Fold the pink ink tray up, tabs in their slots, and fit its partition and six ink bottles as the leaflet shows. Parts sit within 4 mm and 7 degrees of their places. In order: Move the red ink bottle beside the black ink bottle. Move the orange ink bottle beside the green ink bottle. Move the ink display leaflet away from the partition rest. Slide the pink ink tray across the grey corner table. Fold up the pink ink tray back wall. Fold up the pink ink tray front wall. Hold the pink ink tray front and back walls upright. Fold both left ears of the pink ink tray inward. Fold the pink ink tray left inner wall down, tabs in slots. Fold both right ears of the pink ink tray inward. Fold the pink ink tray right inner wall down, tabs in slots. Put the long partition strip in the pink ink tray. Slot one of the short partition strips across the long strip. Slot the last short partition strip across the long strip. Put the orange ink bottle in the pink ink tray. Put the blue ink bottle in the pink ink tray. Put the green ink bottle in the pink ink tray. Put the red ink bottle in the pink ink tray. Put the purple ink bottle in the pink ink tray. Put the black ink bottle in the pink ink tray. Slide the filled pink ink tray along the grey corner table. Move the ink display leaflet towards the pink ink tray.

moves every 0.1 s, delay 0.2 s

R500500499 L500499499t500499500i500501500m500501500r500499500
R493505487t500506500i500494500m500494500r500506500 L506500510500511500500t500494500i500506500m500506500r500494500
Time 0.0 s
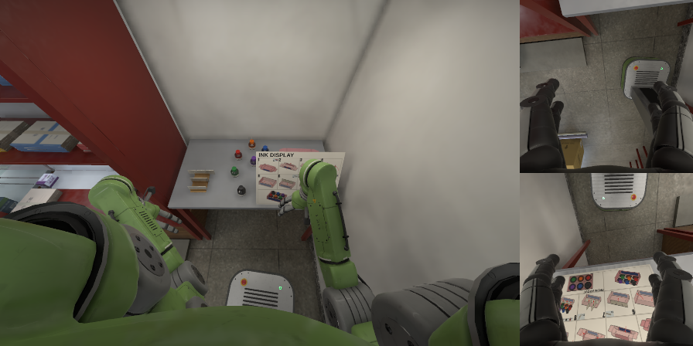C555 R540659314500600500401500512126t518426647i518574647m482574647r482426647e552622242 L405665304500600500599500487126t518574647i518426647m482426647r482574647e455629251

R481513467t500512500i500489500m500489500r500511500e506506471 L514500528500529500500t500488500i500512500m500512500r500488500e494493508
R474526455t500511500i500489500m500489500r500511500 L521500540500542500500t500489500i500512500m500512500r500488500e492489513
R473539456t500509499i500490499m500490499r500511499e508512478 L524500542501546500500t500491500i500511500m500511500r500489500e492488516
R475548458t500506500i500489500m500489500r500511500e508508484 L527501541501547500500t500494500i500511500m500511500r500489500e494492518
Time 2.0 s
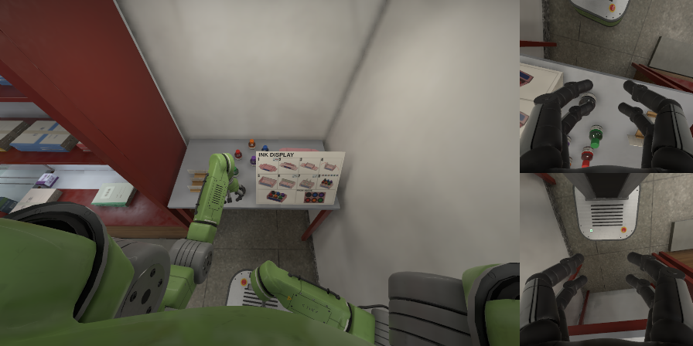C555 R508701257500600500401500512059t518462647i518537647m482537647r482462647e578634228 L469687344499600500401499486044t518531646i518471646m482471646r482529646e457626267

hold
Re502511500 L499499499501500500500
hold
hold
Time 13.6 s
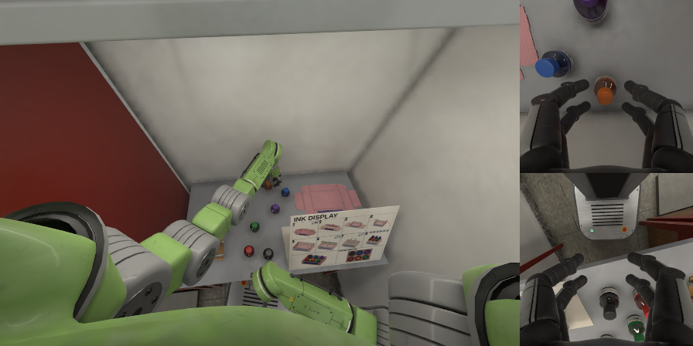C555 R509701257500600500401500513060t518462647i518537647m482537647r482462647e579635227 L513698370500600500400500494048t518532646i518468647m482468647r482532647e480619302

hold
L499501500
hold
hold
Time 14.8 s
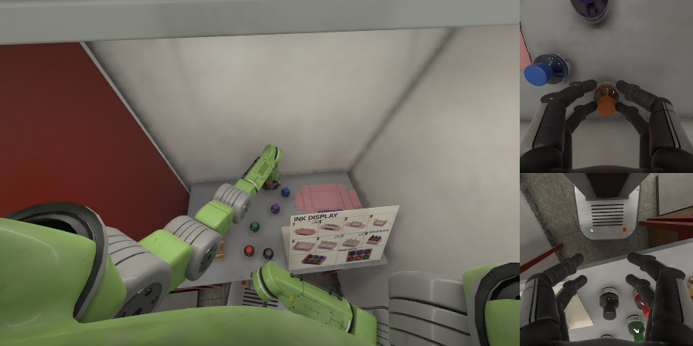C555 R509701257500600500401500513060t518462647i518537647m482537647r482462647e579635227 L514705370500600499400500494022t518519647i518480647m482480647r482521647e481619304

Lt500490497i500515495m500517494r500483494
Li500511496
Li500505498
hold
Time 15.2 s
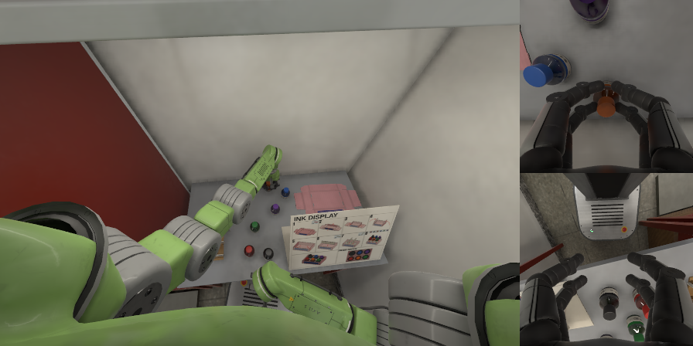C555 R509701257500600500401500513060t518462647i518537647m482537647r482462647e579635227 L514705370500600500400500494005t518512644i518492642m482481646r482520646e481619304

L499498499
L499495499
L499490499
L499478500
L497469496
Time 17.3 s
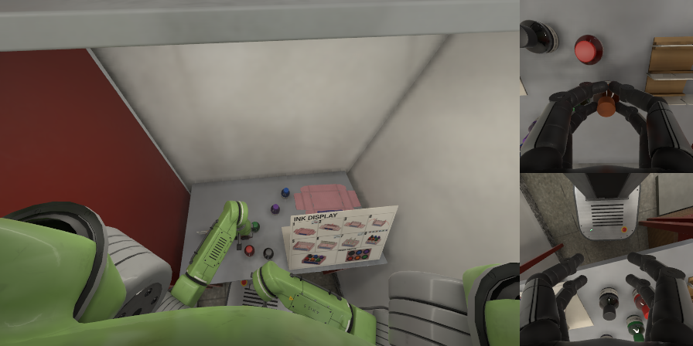C555 R509702257500600500401500513060t518462647i518537647m482537647r482462647e580635228 L481701303500600500400500494000t518510643i518494641m482481646r482520646e447634235

L500504500
hold
hold
hold
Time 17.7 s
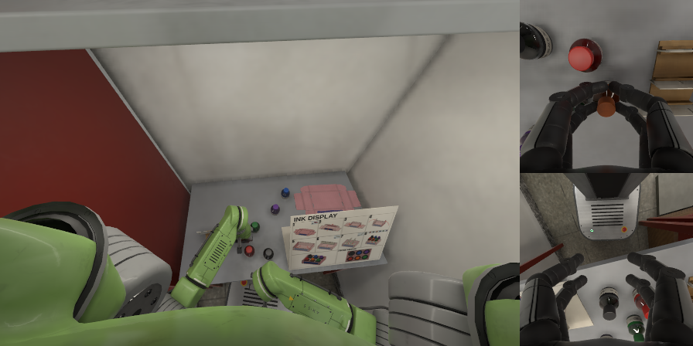C555 R509702257500600500401500513060t518462647i518537647m482537647r482462647e579635227 L481706302500600500400500494000t518510643i518494641m482481646r482520646e446635234

hold
hold
L501498500
hold
hold
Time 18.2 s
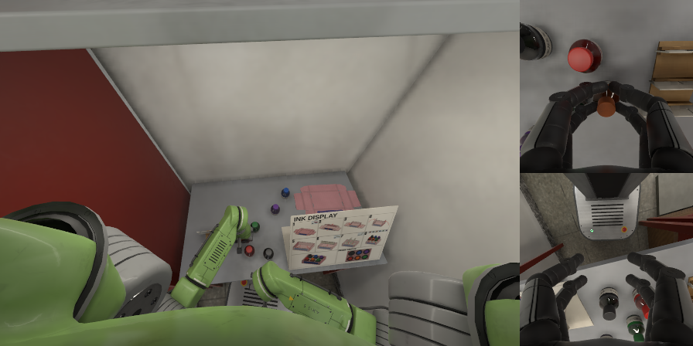C555 R509702257500600500401500513060t518462647i518537647m482537647r482462647e580635228 L481706302500600500400500494000t518510643i518494641m482481646r482520646e446635234

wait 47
Li500499500m500515494
Lt500506502i500493503m500508497r500492497
Lt500516503i500481504m500495499r500504499
Lt500521503i500476504m500488500r500512500
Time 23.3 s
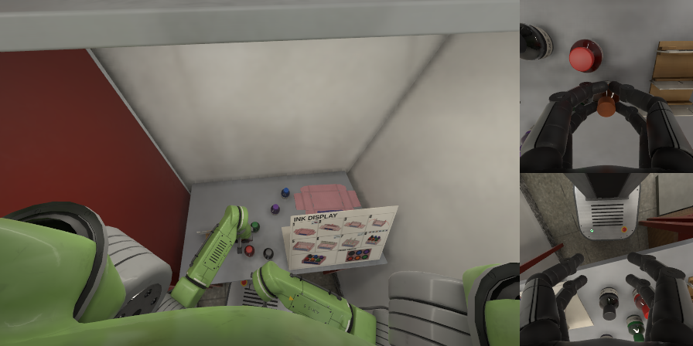C555 R509702257500600500401500513060t518462647i518537647m482537647r482462647e580635228 L482706302500600500400500494000t518510643i518494641m482481646r482520646e446635234

Lt500516502i500480503m500487501r500513501
Lm500490501r500510501
hold
Lm500499500r500501500
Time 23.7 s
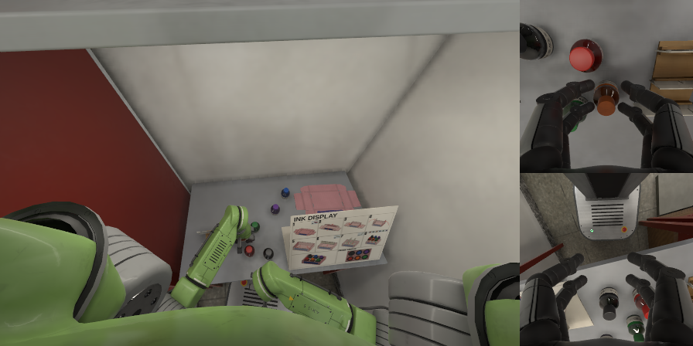C555 R509702257500600500401500513060t518462647i518537647m482537647r482462647e580635228 L482706302500600500400500494040t518529646i518473646m482472646r482528646e446635234

L500499500
L500494500
L500488500
L500478500
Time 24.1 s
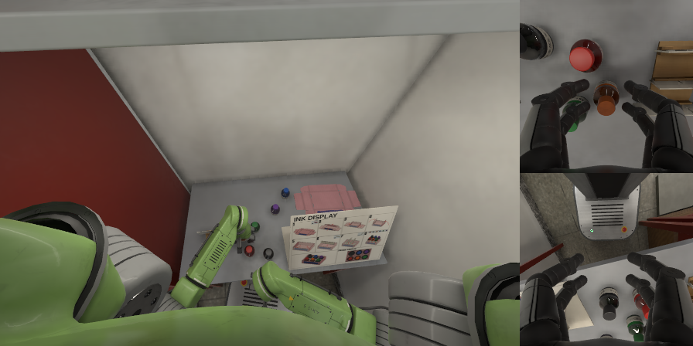C555 R509702257500600500401500513060t518462647i518537647m482537647r482462647e580635228 L482705302500600500400500494047t518532647i518468647m482468647r482533647e446635234

L502469502500503500500
L513458511501515501500e505487514
L525451521502527501500
L536451529501533501500
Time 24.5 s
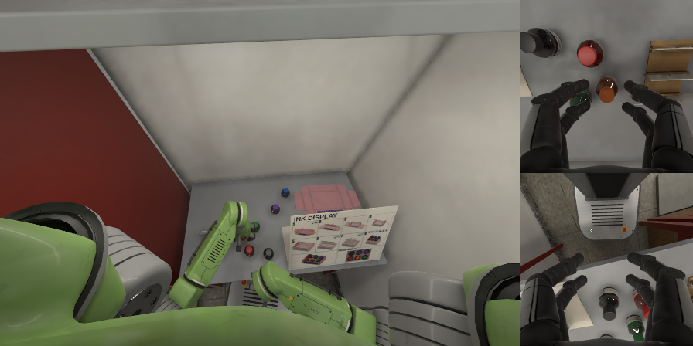C555 R509703257500600500401500513060t518462647i518537647m482537647r482462647e580635228 L482695303500600500400500497048t518532647i518468647m482468647r482533647e446633234

L541455534501535501500
L544458537501535502500
L544460537502535502500
L544461537502534501500
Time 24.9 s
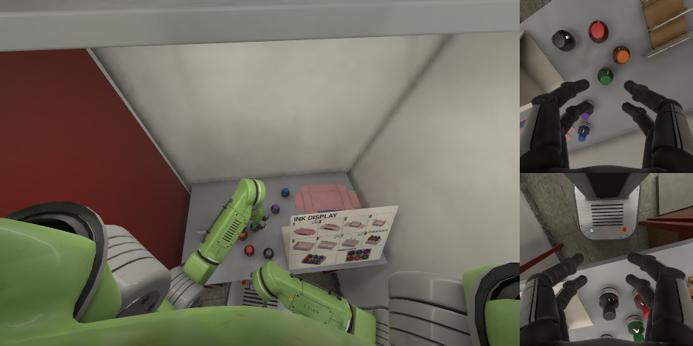C555 R509702257500600500401500513060t518462647i518537647m482537647r482462647e580635228 L497676315499600503410498543048t518532647i518468647m482468647r482533647e453627248

L544461536501534501500
L544460535501534502500
L542461535502534502500
L538464532502531501500
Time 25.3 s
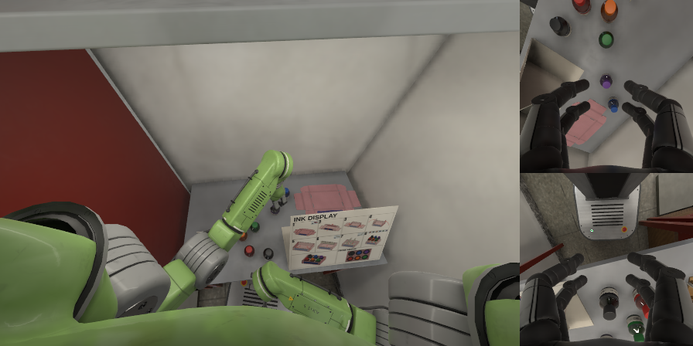C555 R509702257500600500401500513060t518462647i518537647m482537647r482462647e579635227 L515660330498600505440495580048t518532647i518468647m482468647r482533647e467618267

L530470526502525501500
L517482514502515501500
hold
hold
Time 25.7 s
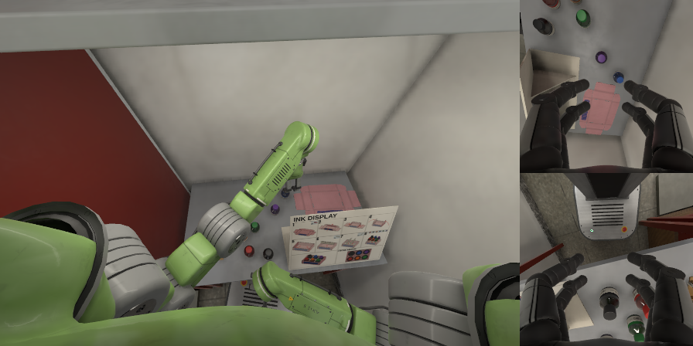C555 R508703257500600500401500513060t518462647i518537647m482537647r482462647e579635227 L529646342497600507476492597048t518532647i518468647m482468647r482533647e481605281

hold
hold
hold
hold
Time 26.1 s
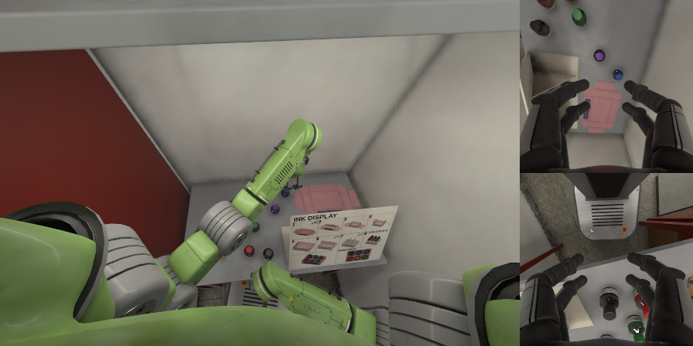C555 R509702257500600500401500513060t518462647i518537647m482537647r482462647e579635227 L530646343497600508478491597048t518532647i518468647m482468647r482533647e482604282

L499501500
hold
hold
hold
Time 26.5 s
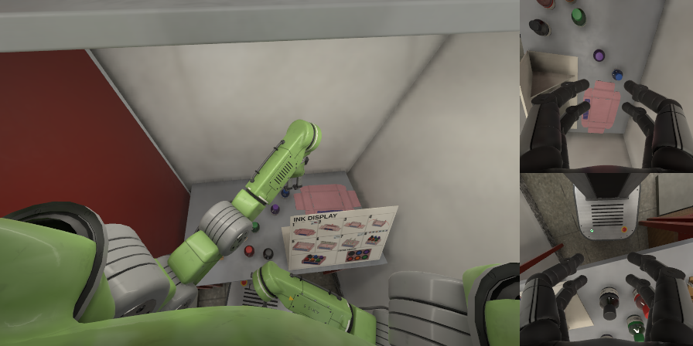C555 R509703257500600500401500513060t518462647i518537647m482537647r482462647e579635227 L529647343497600508478491597048t518532647i518468647m482468647r482533647e482604282

B500499500
B497493497
B491481493
L502499498500500500500 B485468488
L506498495 B480457484
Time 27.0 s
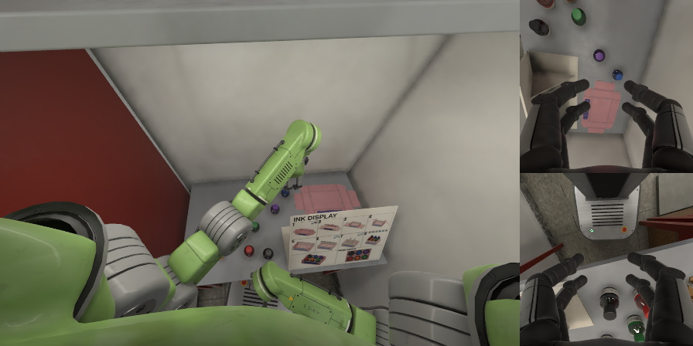C555 R509702257500600500401500513060t518462647i518537647m482537647r482462647e580635227 L530647343498600508478492597048t518532647i518468647m482468647r482533647e483604281

B476449481
B473445480
B473445480
B475449481
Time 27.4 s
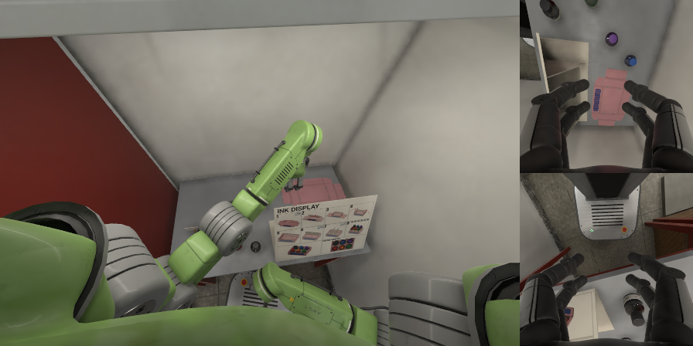C555 R510702256500600500401500513060t518462647i518537647m482537647r482462647e581635226 L531646342498600508478492597048t518532647i518468647m482468647r482533647e484604280

B479456483
B484465487
B490477491
B496490496
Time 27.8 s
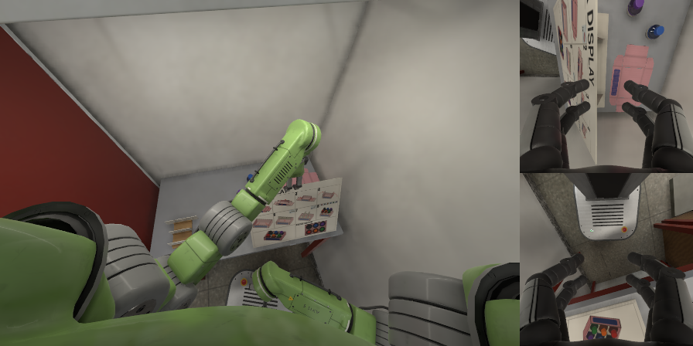C555 R507703258499600500401499513060t518462647i518537647m482537647r482462647e577635229 L528646344497600508478491597048t518532647i518468647m482468647r482533647e480604283

hold
hold
hold
hold
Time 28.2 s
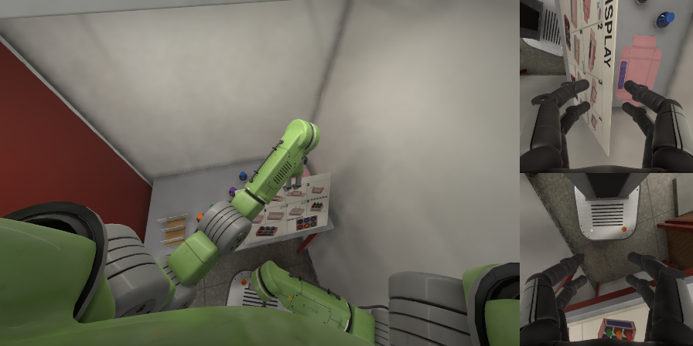C555 R507703258500600500401500513060t518462647i518537647m482537647r482462647e577635229 L528646344497600508478491597048t518532647i518468647m482468647r482533647e480604283

hold
hold
hold
hold
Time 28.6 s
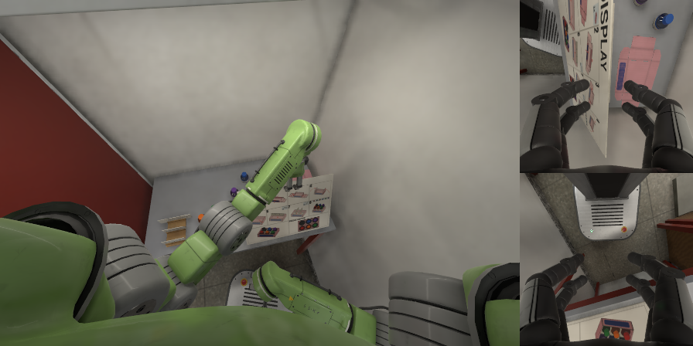C555 R509702257500600500401500513060t518462647i518537647m482537647r482462647e580635227 L530646343498600508478492597048t518532647i518468647m482468647r482533647e483604281

hold
hold
Lt500495500i500505500m500505500r500495500
hold
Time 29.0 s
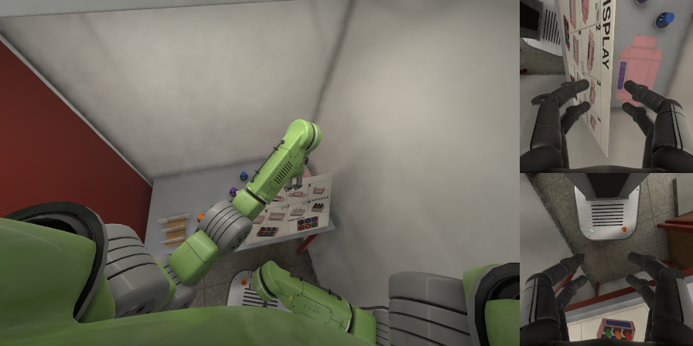C555 R508703257500600500401500513060t518462647i518537647m482537647r482462647e579635227 L529646343498600508478492597048t518532647i518468647m482468647r482533647e482604282

Lt500495500i500505500m500505500r500495500
Lt500499500i500502500m500502500r500498500
Lt500495499i500507499m500507499r500493499
Lt500498500i500502500m500502500r500498500
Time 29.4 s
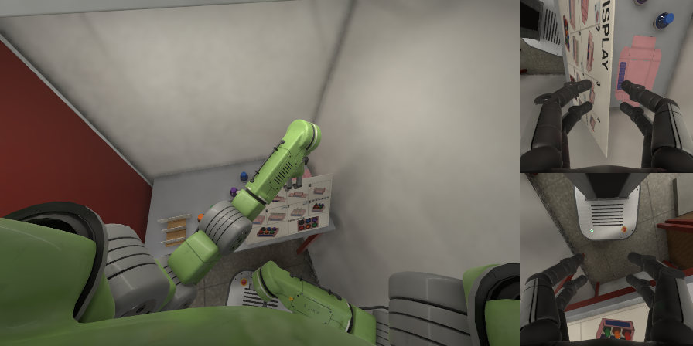C555 R509702257500600500401500513060t518462647i518537647m482537647r482462647e579635227 L529646343498600508478492597039t518527647i518473647m482472647r482528647e482604282

Lt500497499i500505499m500505499r500495499
Lt500501500i500499500m500499500r500501500
hold
Lt500501501
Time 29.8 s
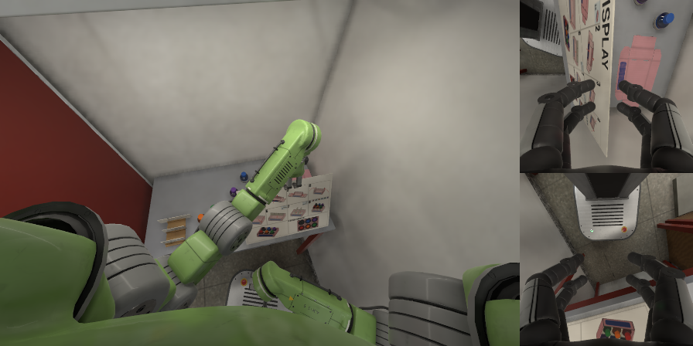C555 R509703257500600500401500513060t518462647i518537647m482537647r482462647e579635227 L529647343498600508478492597031t518524646i518477646m482477646r482524646e482604282

hold
hold
L499499499
L499496498
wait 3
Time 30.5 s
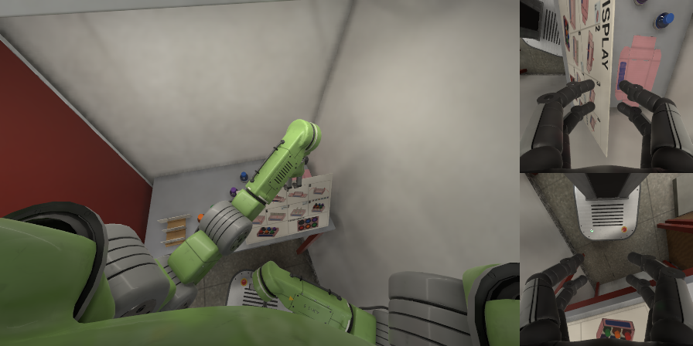C555 R509703257500600500401500513060t518462647i518537647m482537647r482462647e579635227 L529646343498600508478492597033t518525647i518476646m482475646r482525646e482604282

L499510500498500499500t500494500i500504501m500504501r500496501
L498521502497500499500
L498527503496500499500t500494500i500504500m500505500r500495500
L498525501495500499500t500494500i500506500m500506500r500494500
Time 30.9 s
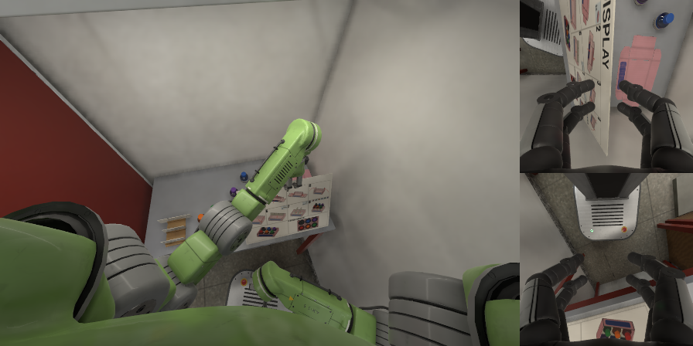C555 R509702257500600500401500513060t518462647i518537647m482537647r482462647e579635227 L530647343498600507478493597032t518524647i518476646m482476646r482525646e482604282

L499519500496500499500t500495500i500506500m500506500r500494500
L499512499498500499500t500494500m500506500r500494500
Lt500494500i500506500m500506500r500494500
L499501498t500495500i500506500m500506500r500494500
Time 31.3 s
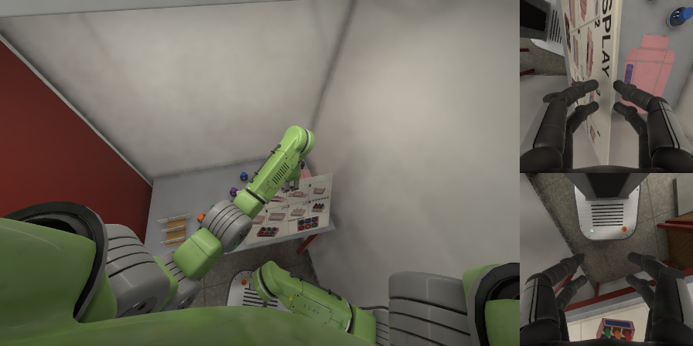C555 R509702257500600500401500513060t518462647i518537647m482537647r482462647e579635227 L529657344499600501478499598017t518515647i518482647m482482647r482518647e482608284

Lt500494500i500506500m500506500r500494500
Lt500494500i500501500m500501500r500494500
Lm500500499r500494499
Lt500498499i500503499m500503499r500496499
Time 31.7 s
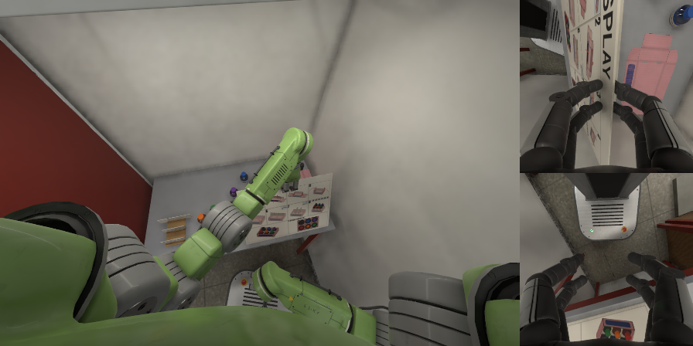C555 R509702257500600500401500513060t518462647i518537647m482537647r482462647e579635227 L529659344500600500478500598005t518509647i518488647m482488647r482512647e482609284

Lt500492496i500515494m500515494r500490495
L499499498t500485492i500526488m500526488r500480489
L500496494501500500500t500480488i500532482m500532482r500473483
L502493488503500500500i500529483m500529483
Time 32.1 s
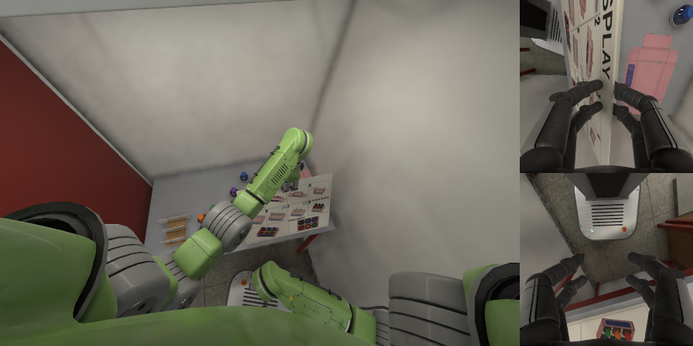C555 R509703257500600500401500513060t518462647i518537647m482537647r482462647e579635227 L529659344500600500478500598002t518506647i518488647m482488647r482507646e482609284

L503490482504500501500
L504489478505500501500m500528484
L504489476506500501500
L504490476505500501500
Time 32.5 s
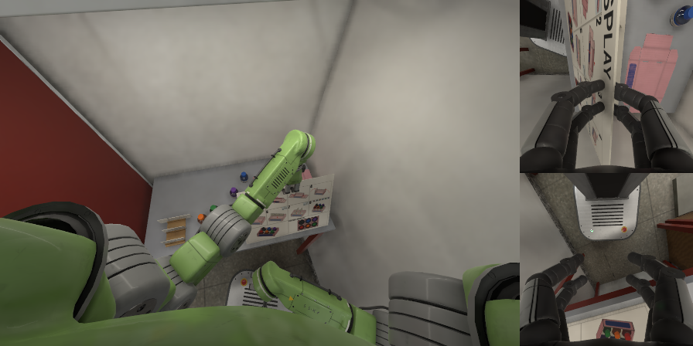C555 R509702257500600500401500513060t518462647i518537647m482537647r482462647e579635227 L530656339499600502478498598000t518505646i518490646m482491646r482506646e481609281

L505491476505500501500
L505491476505500501500
L505491475505500501500
L504491475505500501500
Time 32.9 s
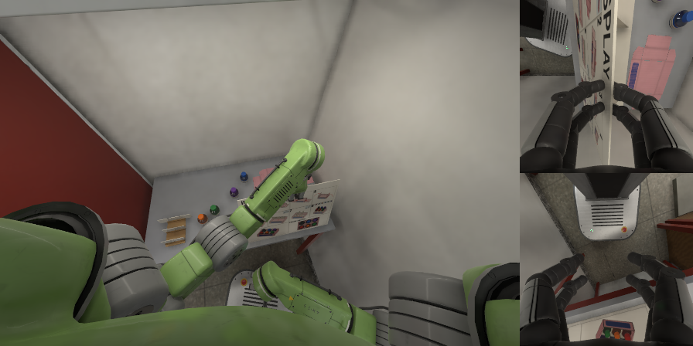C555 R509702257500600500401500513060t518462647i518537647m482537647r482462647e579635227 L532653331498600509478491597000t518505646i518491646m482491646r482506645e479610274

L504489476504500501500
L504488477504500501500e498499489
L505486478504500501500e499500491
L503485483503500501500t500483491r500476486e501499494
